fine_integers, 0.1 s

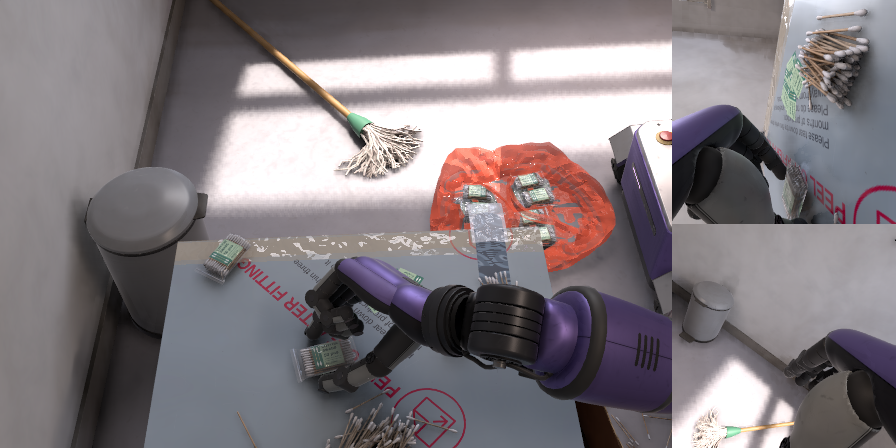R 759 -380 845, 0 0 -100, 100 0 0, 168, tips 26 -19 216, 37 182 218, 7 183 219, -22 184 213, -49 181 180. L 1058 645 620, 73 18 -66, -24 97 -1, 40, tips 24 -35 218, 26 -128 219, 11 -76 130, -17 -70 116, -37 -68 104. Camera 965 1268 1665, 6 -64 -77, -100 0 -7
75948,-37959,84474,-22214,-22206,27,16800,2628,-1856,21618,3683,18241,21829,701,18315,21927,-2186,18386,21279,-4907,18076,18001,105771,64484,62050,-2860,22818,1170,4036,2360,-3548,21767,2566,-12799,21939,1109,-7608,12983,-1727,-7024,11562,-3722,-6793,10449

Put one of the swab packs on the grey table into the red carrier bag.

75953,-37949,84554,-22217,-22213,10,16800,2613,-1849,21619,3689,18233,21832,692,18309,21930,-2195,18378,21282,-4913,18070,18005,105476,64308,61902,-2867,22905,1146,2617,2660,-4548,21767,2666,-11599,21939,1025,-7628,13033,-1741,-7104,11563,-3677,-6792,10450
